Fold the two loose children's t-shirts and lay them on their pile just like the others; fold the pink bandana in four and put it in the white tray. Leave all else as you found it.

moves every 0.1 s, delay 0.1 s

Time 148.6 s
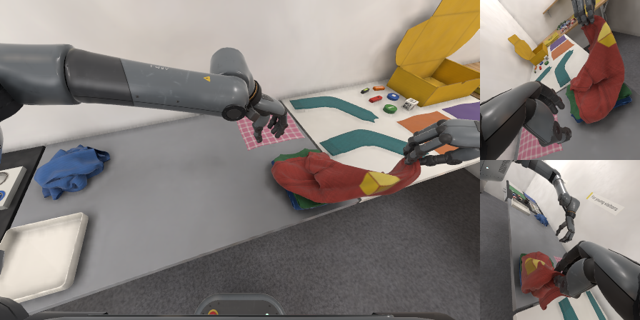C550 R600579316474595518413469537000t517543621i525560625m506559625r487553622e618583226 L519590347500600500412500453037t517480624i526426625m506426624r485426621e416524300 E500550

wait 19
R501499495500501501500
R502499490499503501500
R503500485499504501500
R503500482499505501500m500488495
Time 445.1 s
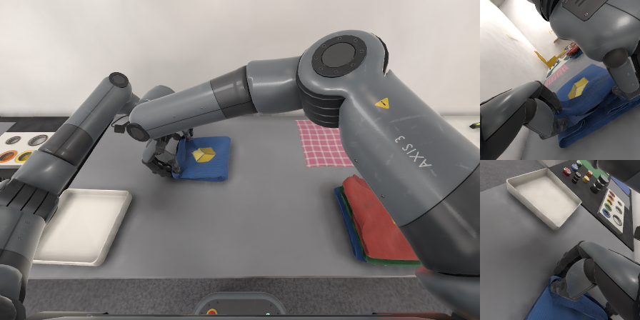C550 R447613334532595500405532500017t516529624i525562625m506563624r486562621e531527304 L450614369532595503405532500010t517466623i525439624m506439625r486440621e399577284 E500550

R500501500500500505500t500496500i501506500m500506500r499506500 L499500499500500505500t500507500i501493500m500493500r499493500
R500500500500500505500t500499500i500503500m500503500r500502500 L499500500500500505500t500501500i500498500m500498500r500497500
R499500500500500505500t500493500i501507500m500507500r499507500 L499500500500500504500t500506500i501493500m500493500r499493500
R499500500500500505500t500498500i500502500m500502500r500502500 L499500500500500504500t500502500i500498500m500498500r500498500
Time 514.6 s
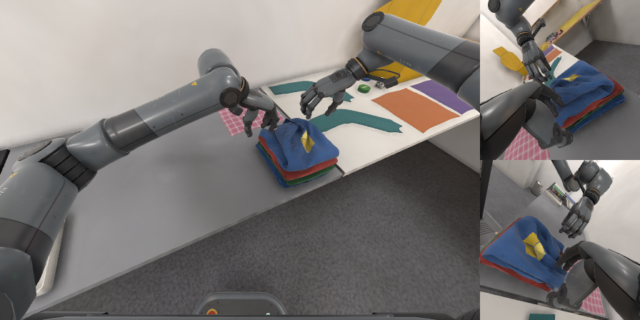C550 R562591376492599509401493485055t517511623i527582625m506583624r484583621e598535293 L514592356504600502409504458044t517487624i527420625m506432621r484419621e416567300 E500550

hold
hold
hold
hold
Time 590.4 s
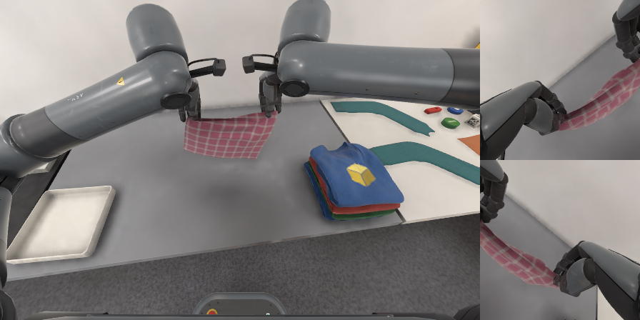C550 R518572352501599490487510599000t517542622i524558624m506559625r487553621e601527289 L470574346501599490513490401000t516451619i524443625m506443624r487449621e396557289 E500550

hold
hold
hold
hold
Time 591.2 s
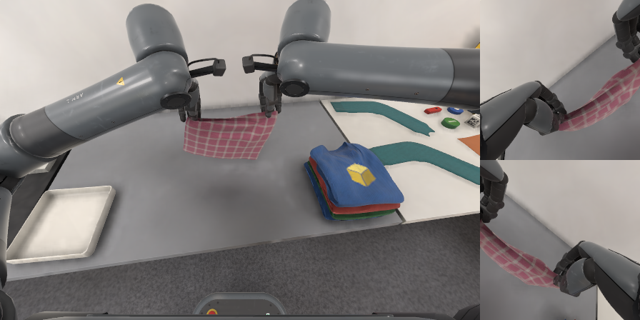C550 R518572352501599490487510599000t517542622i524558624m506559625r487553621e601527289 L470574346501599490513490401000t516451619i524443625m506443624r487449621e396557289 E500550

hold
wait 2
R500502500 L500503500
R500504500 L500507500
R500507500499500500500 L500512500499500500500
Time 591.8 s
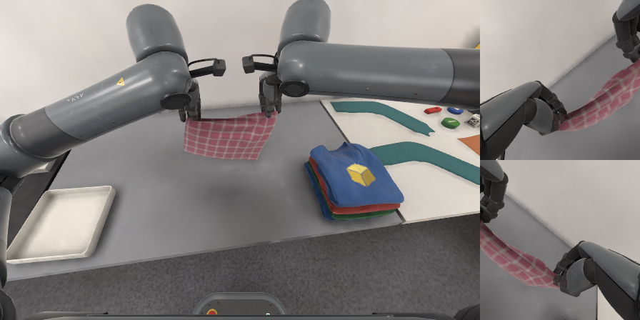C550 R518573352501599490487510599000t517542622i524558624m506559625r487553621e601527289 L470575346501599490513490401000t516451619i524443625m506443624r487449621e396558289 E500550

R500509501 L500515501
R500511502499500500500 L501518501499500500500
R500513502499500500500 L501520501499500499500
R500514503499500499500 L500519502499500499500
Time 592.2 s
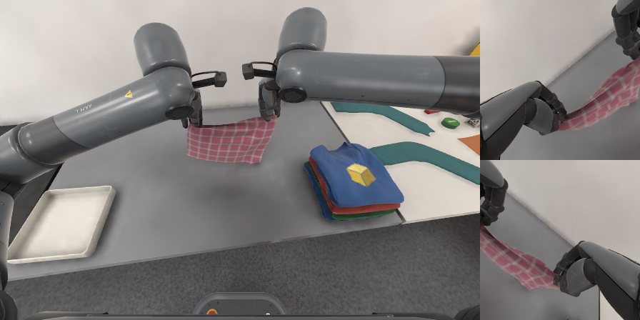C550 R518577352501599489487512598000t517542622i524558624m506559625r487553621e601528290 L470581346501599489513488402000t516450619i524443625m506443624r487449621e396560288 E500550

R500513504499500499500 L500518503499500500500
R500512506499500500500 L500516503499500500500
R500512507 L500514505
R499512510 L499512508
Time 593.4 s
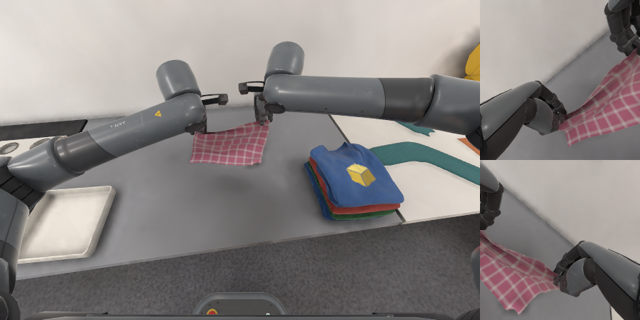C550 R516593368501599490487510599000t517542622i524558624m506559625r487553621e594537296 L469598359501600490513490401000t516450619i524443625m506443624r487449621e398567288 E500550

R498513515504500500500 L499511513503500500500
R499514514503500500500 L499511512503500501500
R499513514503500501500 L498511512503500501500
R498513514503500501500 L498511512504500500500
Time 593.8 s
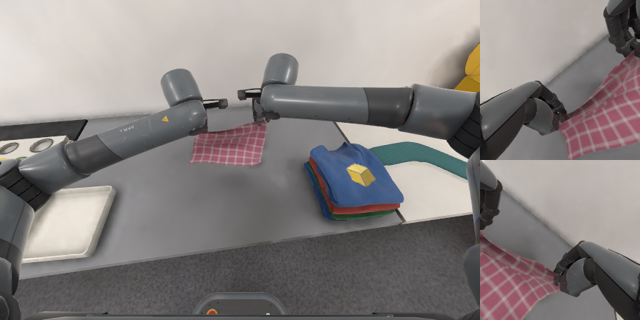C550 R515598375501600495487505599000t517542622i524558624m506559625r487552621e591541298 L469603365500600494513494401000t516451619i524443625m506443624r487449621e399569288 E500550

R498513514504500500500 L499512511504500500500
R498514513504500500500 L499512511503500500500
R499514513503500501500 L499512512503500500500
R499515513503500501500 L499512512503500501500
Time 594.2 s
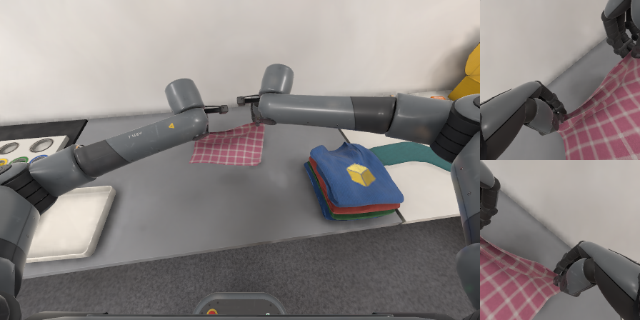C550 R515604381500600500487500599000t517542622i524558624m506559625r487552621e589545300 L468608370500600499513499401000t516451619i524443625m506443624r487449621e401571288 E500550

R499515513503500500500 L499512512503500501500e503501502
R498515511503500500500e492507504 L499512510503500500500
R499516509503500501500e495507502 L499513508503500500500
R499515506501500501500 L499513506501500500500
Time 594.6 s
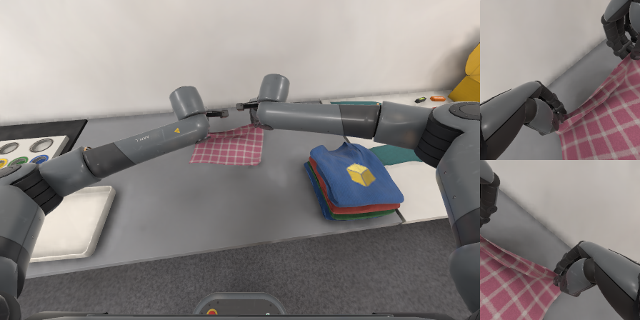C550 R514611387500600503487497599000t517542622i524558624m506559625r487552621e585549302 L468613376499600504513504401000t516451619i524443625m506443624r487449621e402572289 E500550

R500513504498500500500 L500511504498500500500
R500510502 L500509502
R500507501499500500500 L500506501499500499500
hold
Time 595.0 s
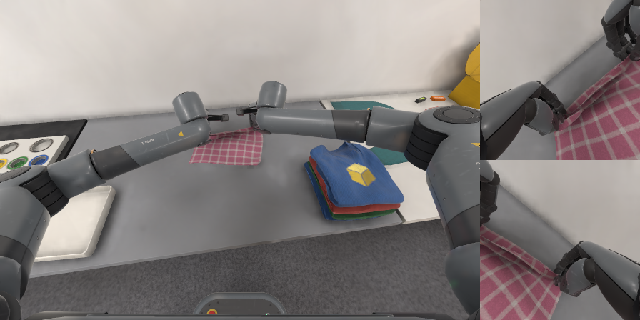C550 R514617389499600503487497599000t517542622i524558624m506559625r487552621e583552302 L468618378499600503513503401000t516451619i524443625m506443624r487449621e404574289 E500550

hold
R500500500 L500500500
hold
hold
hold
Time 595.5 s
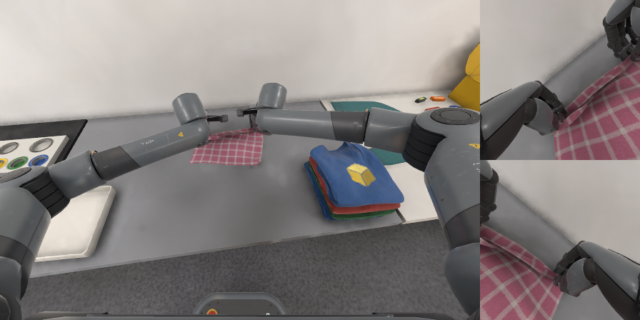C550 R514618389499600502487498599000t517542622i524558624m506559625r487552621e583552303 L467619378500600502513502401000t516451619i524443625m506443624r487449621e404574289 E500550

L500499501
R500499500499500499500 L500499504499500501500
L499498507
R500499501 L499498509
R500498501499500500500 L499498511
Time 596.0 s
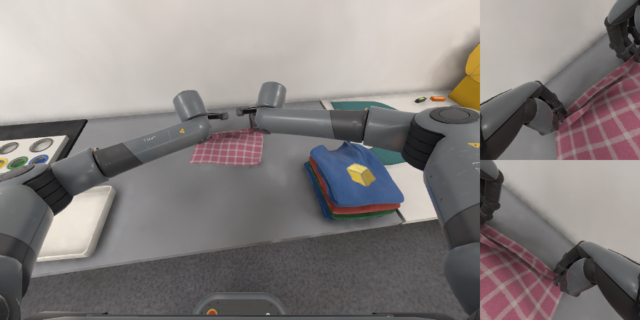C550 R514618389500600501487499599000t517542622i524558624m506559625r487552621e582552303 L467619380499600501513501401000t516451619i524443625m506443624r487449621e405574290 E500550

R500498502 L499498512499500500500
R500499503 L499498513
R500499504499500500500 L499499514499500500500
R501499504 L499500514
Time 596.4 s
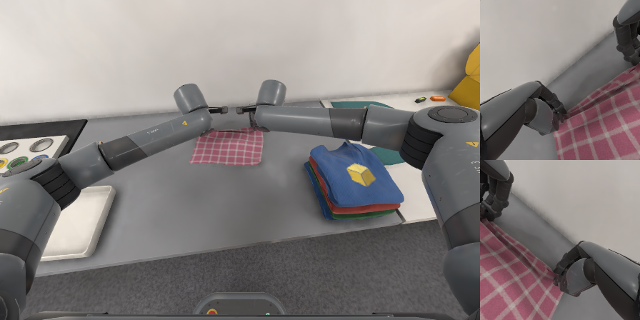C550 R514617390500600500487500599000t517542622i524558624m506559625r487552621e581552303 L467618385499600500513500401000t516451619i524443625m506443624r487449621e408573293 E500550

R501500504 L500499514
R501500506 L500500513
R500500508 L500501513
R499501508 L500501512
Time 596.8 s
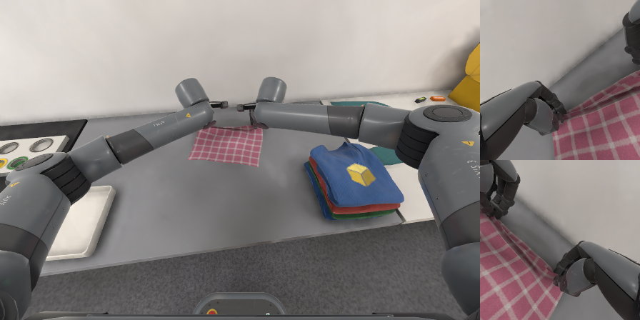C550 R514617393500600500487500599000t517542622i524558624m506559625r487552621e580552304 L467618392499600499513499401000t516451619i524443625m506443624r487449621e412572296 E500550

R499501508 L500501510
R500500506 L500501507
R500500504 L500500505
L500500502
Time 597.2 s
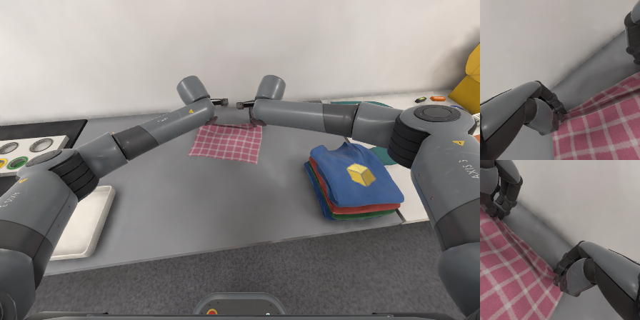C550 R514617396500600499487501599000t517542622i524558624m506559625r487552621e577552305 L467619395499600499513500401000t516451619i524443625m506443624r487449621e415571298 E500550

hold
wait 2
R501501500500502500500 L500501500500502500500
R500503500500506500500 L500503501500506500500
R500505501500508499500 L500505501500508500500
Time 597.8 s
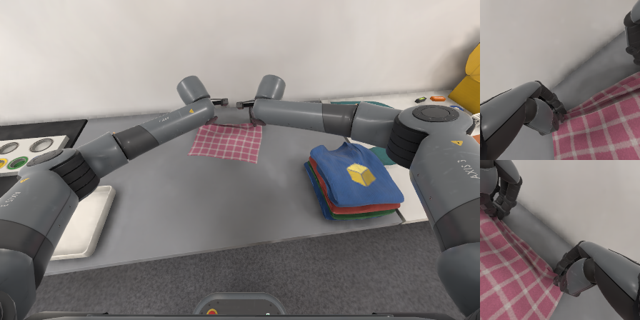C550 R514617396500600500487500599000t517542622i524558624m506559625r487552621e577553305 L467619396499600500513500401000t516451619i524443625m506443624r487449621e416571298 E500550

R499506501501509499500 L499506501500509499500
R499505500501509500500 L499506500500509499500
R500505500500509500500 L500506500501509500500
R500504500500507500500 L500505500500507500500
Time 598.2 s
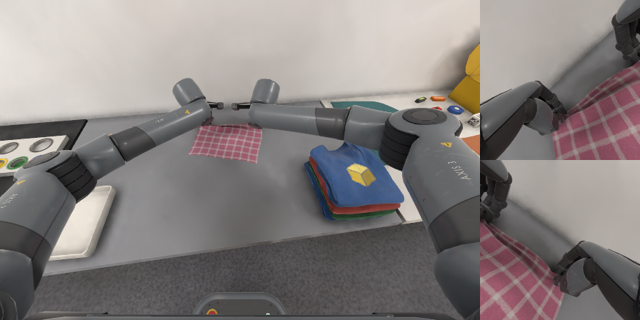C550 R514620396500600500501500600000t517542622i524558624m506559625r487552621e574554305 L467621396500600500499500400000t516451619i524443625m506443625r487449621e414572297 E500550

R500503500 L500505500
R500502501500501500500t504527486i499482492m500489495r500501500 L500503501t505481490i498518492m500510495
R500500502t502514494i499489496m500493497r500503500 L500501502t503494498i499511496m500506498r500497500
R500500503t500497500i500499499m500500499r499508500 L500501503500500500500t501511503i500500499m500498499r499492500
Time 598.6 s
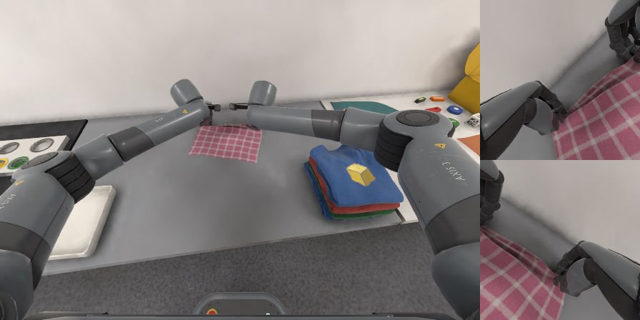C550 R514621397500600500508500600000t517542622i524558624m506559625r487552621e572555306 L467622397500600500492500400000t516450619i524443625m506443625r487449621e414572297 E500550

R500500504t500491502i500503501m500502500r499508500 Lt501517504i500496500m500496500r499490500
R500499503t500488502i500505501m500504500r499508500 L500502502t501520505i500495500m500495500r499492500
R500498503t500488502i501507501m500505500r500505500 L500501503t501518503i501494500m500494500r499494500
R500499503t500493500i501506500m500504500r500504500 L500501503t500511501i501493500m500494500r500495500
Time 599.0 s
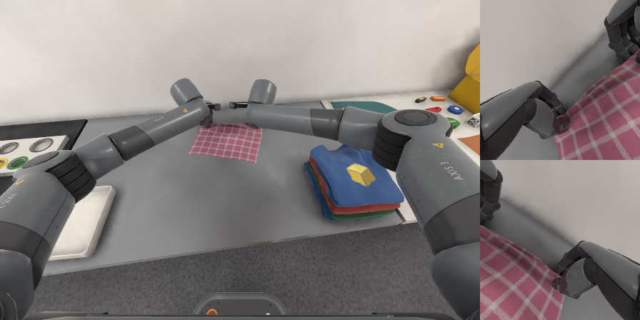C550 R514620398500600500508500600008t517535623i525560625m506560625r486560621e572555306 L467622398500600500492500400007t517464623i525441624m506440624r486440621e414571297 E500550

R500500503t500496500i500505500m500504500r500504500 L501502503t500510500i501494500m500495500r500495500
R500500503t500498500m500503500 Lt500508500m500496500r500496500
R501499503t500496500i500504500m500505500r500505500 L500502502t500509500i500496500m500496500r500495500
R501500503t500496500r500504500 L500502502t500510500i500495500m500495500r499494500
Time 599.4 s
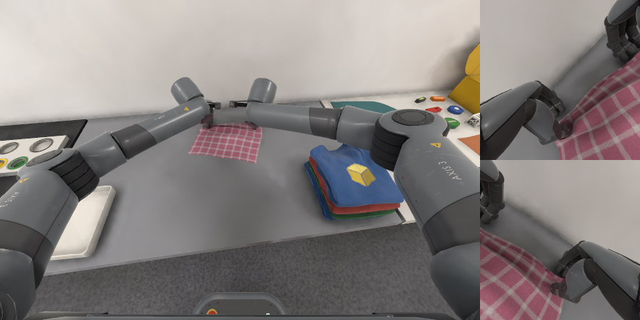C550 R514620399500600500508500600021t517528624i525566625m506565625r486565621e571555306 L467622399500600500492500400025t517475623i525433624m506434624r486434621e416571298 E500550

R500500503t500494500i500505500m500506500r499506500 L501502502
R500500502t500497500i500503500m500503500r500503500 L501502502t500509500i500495500m500494500r499494500
R500500502t500495500i501505500m500505500r500505500 L500502503
R500500503i500503500m500503500 L500502503t501508500i501495500m500494500r499494500
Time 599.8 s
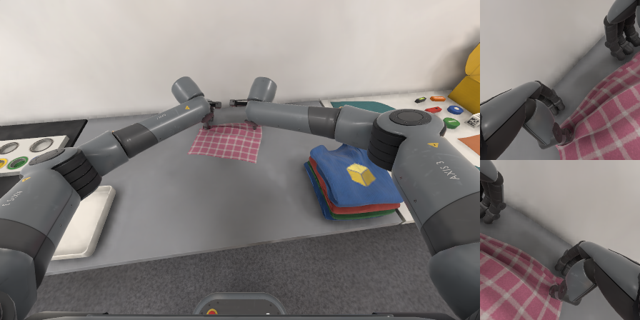C550 R514620400500600500508500600032t517523624i526571625m506571625r485571621e570555306 L467622400500600500492500400038t517483623i526428624m506428624r485428621e417571298 E500550

R500500503t500494500i501506500m500506500r499506500 L500502502r500496500
R500500503t500497500i500503500m500503500r500503500 L500502502t500507500i501494500m500495500r500495500
R500500503t500494500i501506500m500506500r499506500 L500502502
R500500503t500497500i500503500m500503500r500503500 L500502502t500506500i501494500m500495500r500495500
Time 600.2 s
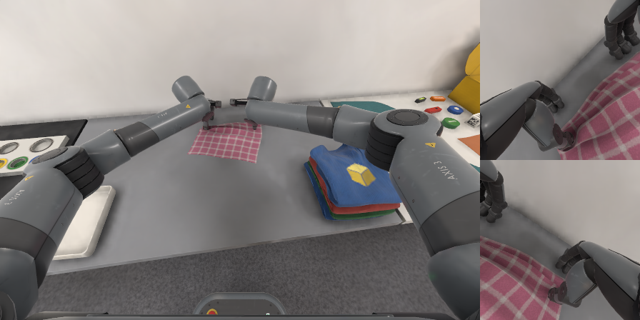C550 R514620401500600500508500600042t517518624i526576625m506576625r485577621e569556307 L467622401500600500492500400051t517490623i526423624m506422624r485422621e418571299 E500550

R500500503t500493500i501506500m500506500r499506500 L501502503
R500500503t500497500i500503500m500503500r500503500 L501502503t500506500i500495500m500494500r499494500
Rt500493500i501506500m500506500r499506500 L500502502
R500500502 L500502502t500502500m500496500r500497500
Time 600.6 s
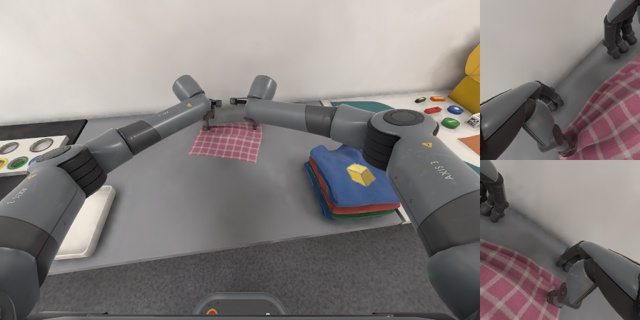C550 R515620403500600500508500600053t517512624i527582625m506582625r484582621e567556307 L467622403500600500492500400062t517495623i527416624m506417624r484417621e419570300 E500550

Lt500500501
Lt500499501m500498500
Lt501497501
Lm500500501
Lt501496500m500501500
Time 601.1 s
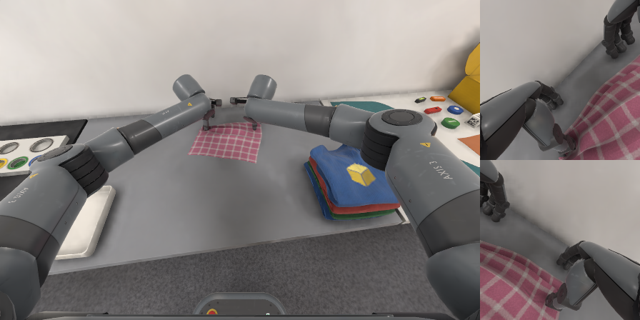C550 R514620403500600500508500600062t517508624i527586625m506586625r484586621e567556307 L467622403500600500492500400066t517496624i527415624m506413625r484414621e420570300 E500550

Lt501495500
R500499500 L500500500
R500496500 L500497500t500495500
R500492500 L500493500
R500489500 L500488500t500499500
R501487500t500501500i500499500m500499500r500499500 L500485499t500501500
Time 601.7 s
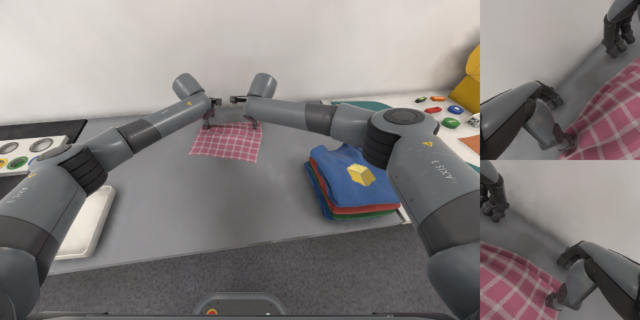C550 R514618403500600500508500600062t517508624i527586625m506586625r484586621e568555307 L467620403500600500492500400061t517491624i527415624m506414624r484414621e419570300 E500550

R501486500 L500485499
R500489500t500502500i500500499r500497500 L500488500t500499500i500501500r500502500
R499494499500498500500t500509500i500496500m500498500 L501493500500498500500t500492500i500505500m500502500
R500498499500497500500t500502500i500498500m500498500 L501497498500497500500t500495500m500505500r500505500
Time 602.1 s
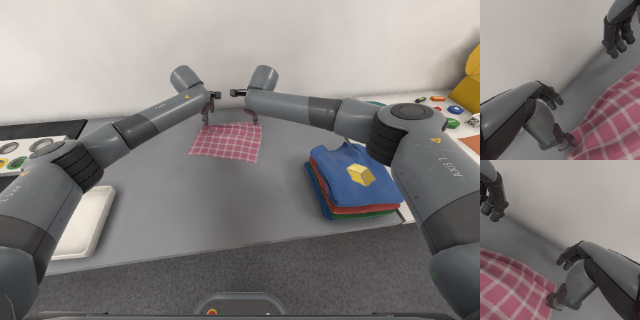C550 R515613403500600500508500600060t517508624i527585625m506585625r484585621e568553307 L467615403500600500492500400061t517492624i527415624m506414624r484414621e418568300 E500550

R500499498500496500500t500504500i500496500r500497500 L502498495500496500500t500497500
R500499496499495500500t501512498i499491499m500494499r500495500 L502499493500496500500t500497500i500504500m500505500r500505500
R499499495499495500500t500503500i500495500m500495500 L502499491500496500500m500505500r500504500
R499500495500496500500t500503500i500495500m500495500r500495500 L503499490500495500500t500492499i500505500m500502500r500506500
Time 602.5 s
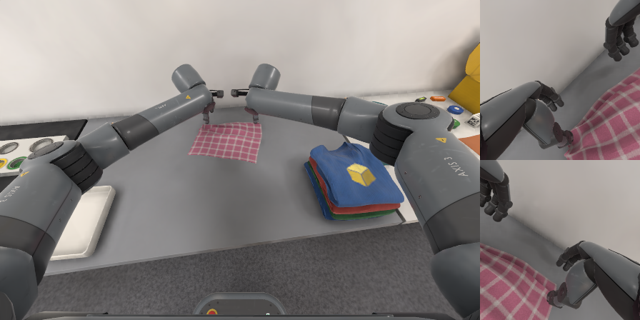C550 R514612402500600500502500600050t517515624i527580624m506582625r484581621e570552307 L468614401500600500498500400050t517486624i527420624m506419624r484419621e418568300 E500550

R499500494500496500500i500500501m500499500r500496500 L504500490500495500500t500499500i500502500m500501500r500502500
R500500494500496501500t501510499i500495500m500498500r500495500 L504501490500496500500t500497500i500504500m500505500r500505500
R500501494500495501500t500501500i500498500m500498500r500499500 L504501490500496500500t500497500i500505500m500505500r500505500
R499503494500495500500t500502500i500496500m500495500r500496500 L504503490500495500500m500505500r500505500
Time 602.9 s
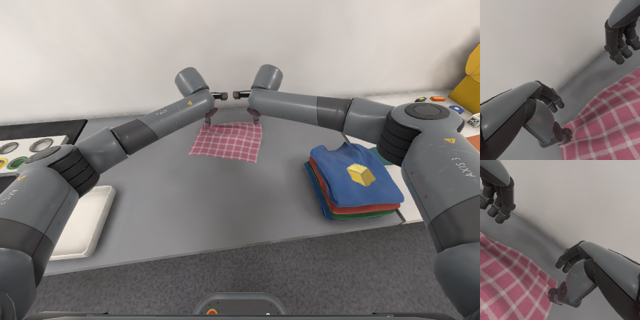C550 R514612400500600500495500600041t517520623i526576625m506578624r485576621e574552306 L469614397500600501505501400042t517482623i526424624m506422624r485424621e416570298 E500550

R499505494500496500500m500495500 L503507491499495500500t500496500i500504500m500505500r500504500
R499507494500496500500t500501500i500498500m500495500 L503508492499496500500t500497500i500503500m500505500
R499506495500497500500t500507499i500496499m500499500 L503506495t500499500i500501500m500501500
R500503497t500501500i500499500m500499500 L502504497500499500500t501487498i499507499m500503499
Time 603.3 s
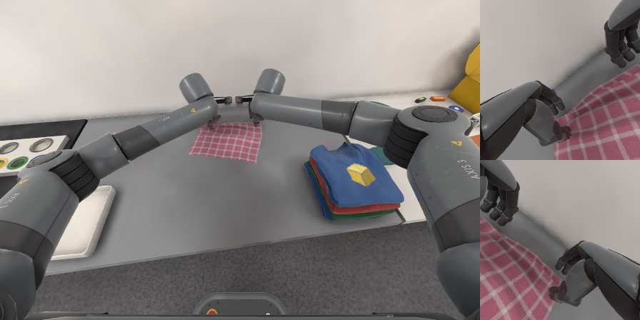C550 R514614397500600500488500599034t517521623i526572625m506572624r485572621e576553305 L471616393500600500512500401032t517478623i526429624m506429624r485429621e416572297 E500550

R500501499t500505499i500496499m500498499 Lt500499500i500501500m500501500
Rt500497500i500501500m500499500 Lt500490498i500506499m500504499
Lt499505501i500497501m500500501
Rt500497501
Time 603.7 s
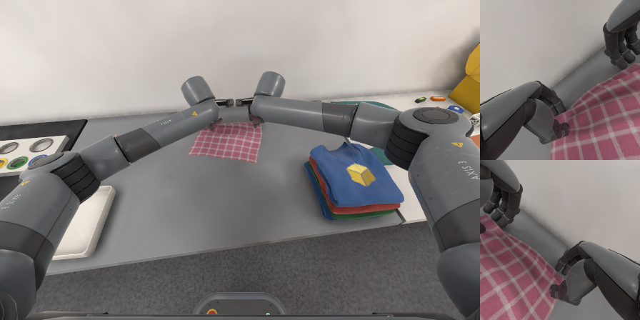C550 R514615396500600500487500599028t517526623i526569624m506571624r485572621e577553305 L471617392500600500513500401023t517472623i525433624m506431624r485430621e416573297 E500550

L501500500500501500500i500496501m500498501
R500501500500499500500 L502500500500503500500t500503500i500498500
R500502500 L504501500500506500500t500503500i500497500m500497500r500498500e498496501
R500503500 L506502501500509500500i500498500
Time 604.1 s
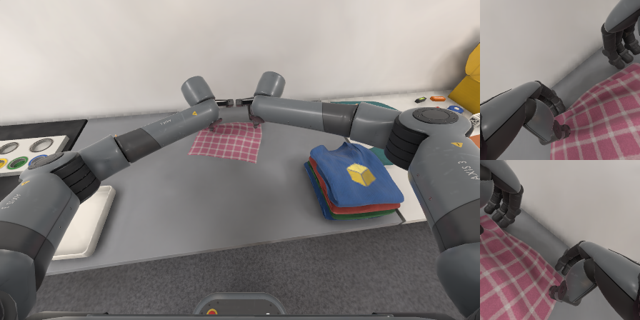C550 R514615397500600500487500599032t517522624i526571624m506571624r485572621e577553305 L472617392500600500511500401028t517476623i526430625m506430625r485430621e416573297 E500550

R499503500 L507502501500510500500t500504500i500497500m500497500r500497500
R499503499 L507502502500510500500
R500503499 L506502501500509500500i500498500m500498500r500498500
R500502500 L505501501501508500500
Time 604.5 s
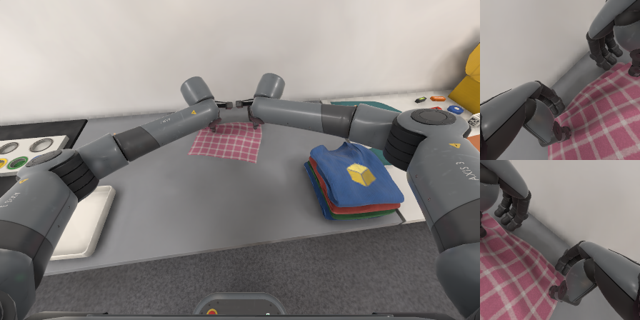C550 R513616396500600500487500599032t517523624i526571624m506571624r485572621e576554305 L474618393500600500497500400035t517479623i526427625m506427625r485427621e415571298 E500550

Re498495502 L503501501501505500500
hold
hold
L500499499
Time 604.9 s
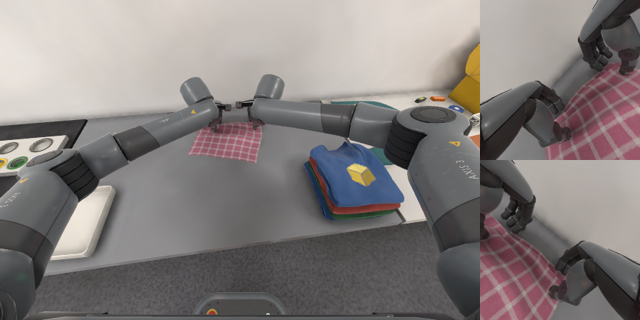C550 R513617397500600500487500599032t517523624i526571624m506571624r485572621e576553305 L476619393500600501489500401037t517480623i526426625m506426625r485426621e415571298 E500550

hold
hold
R500502500 L500502500
R500505500 L500505500
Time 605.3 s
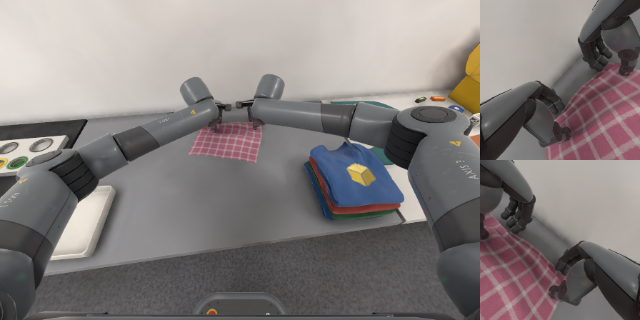C550 R513617396500600500487500599032t517523624i526571624m506571624r485572621e576553305 L476618393500600501489501401037t517480623i526426625m506426625r485426621e415571297 E500550

R500507500 L500507500
R500508500 L500508500
R499506499 L500507500
R499504499 L500505500
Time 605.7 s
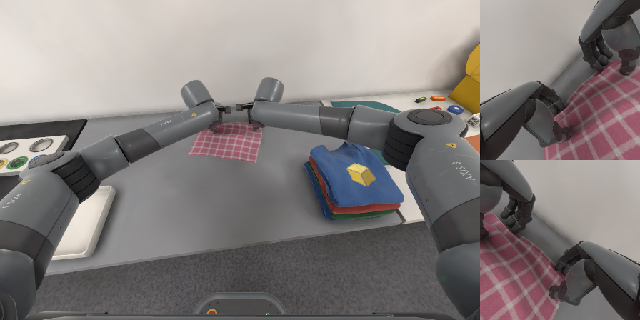C550 R513620397500600500487500599032t517523624i526571624m506571624r485572621e576554305 L476621393500600501489501401037t517480623i526426625m506426625r485426621e416573297 E500550

R500503500 L500504500499500500500
L500505500
R500503500t500498500i500502500m500501500r500501500 L500505499t500504501i500496500m500496500r500497500
R500503499t500497500 L500504497
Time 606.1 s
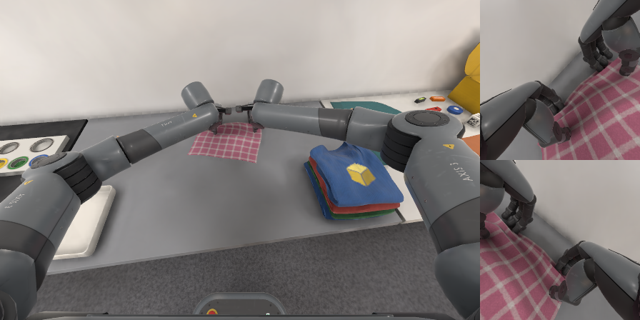C550 R513620397500600500487500599032t517523624i526571624m506571624r485572621e575555305 L476622394500600501489501401037t517480623i526427625m506426625r485426621e416573298 E500550

R501503499t500495500i500503501m500503500r500502500 L499504497t500508501i501493500m500493500r500495500
R501503499i500503501 L499505497t501509500i501494500m500494500
R501503498t500494500i500504500m500504500r500503500 L499505496t500510500m500495500r500497500
Rt500497500i500505500m500502500 L499504496t500511500i500497500m500496500r500496500
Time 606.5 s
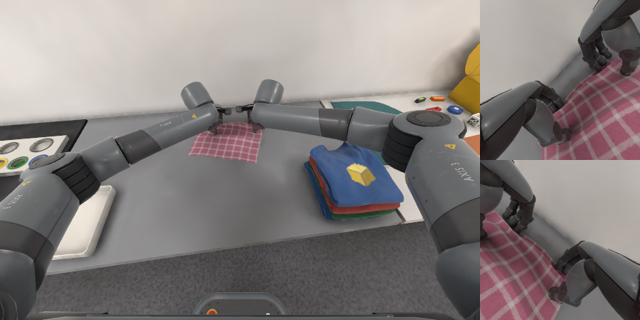C550 R513620396500600500487500599037t517520624i526573625m506573624r485573621e576555305 L476622393500600500489500401046t517483624i527420625m506420625r485421621e416573297 E500550

R501503499i501506500m500502500r500503500 L499504496t500510499i500497500m500496500r500496500
R500503498t500499500m500502500 L499504496t500509499i500496500m500496500r500495500
Rt500497500i501505500m500503500r500503500 L499504497t500509499i501494500m500494500r499494500
R501503498i500504500m500503500 L499504497t500503500i501494500m500495500
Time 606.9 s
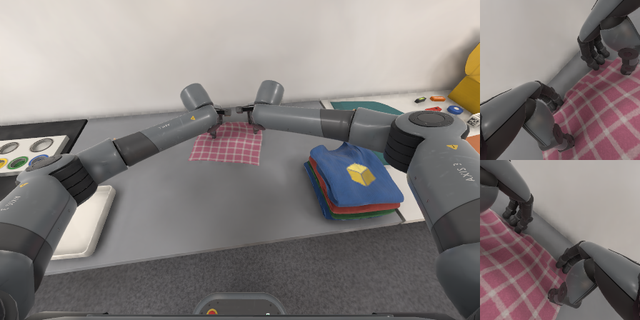C550 R513620395500600501487499599043t517517623i526578625m506576624r485576621e577555305 L476622391500600501489501401063t517494623i527416625m506414624r484417621e414573296 E500550

Rt500495500i500505500m500504500r500503500 L499504497i501492500m500493500r499494500
R501504499499500500500 L499504497m500494500
R501504499t500495500i500504500m500504500r500503500 L499504497t500502500i501492499m500492500r500495500
R501504498t500496500 L499504497t500503501i500498500
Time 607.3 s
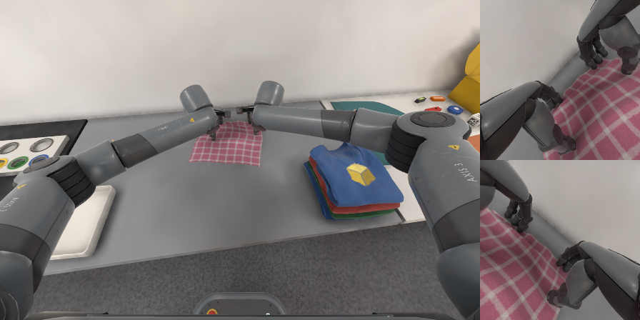C550 R513620395500600500487500599051t517514623i527581624m506580624r485579621e577555305 L475622390500600501489501401073t517497623i528407625m506408624r484410621e413574296 E500550

Rt500495500i500504500m500504500r500503500 L499504497t500506500i500498500m500493500r500495500
R501503499m500504501 L499504497t500505500m500495500
R501503498t500496500i500504501m500504501r500502500 L499504497t500507499i500497500m500494500r500495500
L499504497t500506500m500495501
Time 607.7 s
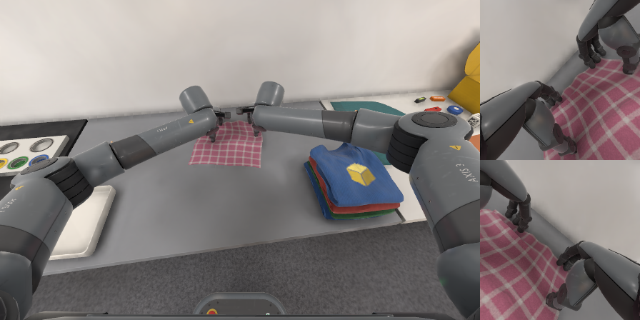C550 R513620394500600500487500599059t517509623i527584624m506584624r484582621e578555305 L475622388500600500489500401083t517502623i528404625m506401624r483405621e412574295 E500550

R501504499t500499500i500503500m500504500r500503500 L499504496t500508499i500495500m500494501r500495500
R501504499t500501500m500504500 L499504497
R501504498t500500501i500503499m500505500r500503500 L499505497t501506497i500497500m500495500r499494500
Rt500500501i500502500 L499505497t501503499i500498500
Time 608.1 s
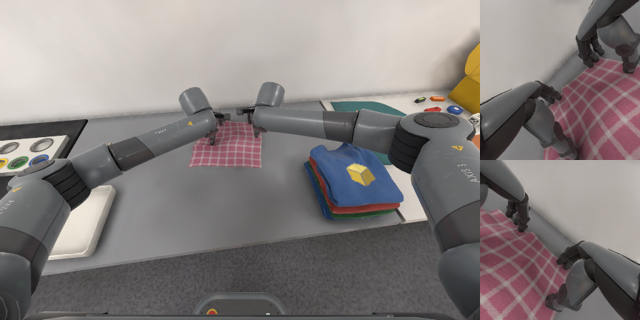C550 R514620394500600501487499599064t517507623i527588625m506587624r484585621e579555304 L475622387500600501489501401096t517510623i529398625m506394624r483400622e411575295 E500550

R501504499t500498500i500503500m500504501r500503500 L499504497t500503499i500496499m500495500r500495499
R501504499i500499500 L499504497t500501500
R501504499t500497499 Li500498499m500499500
L499504499m500501501r500499500
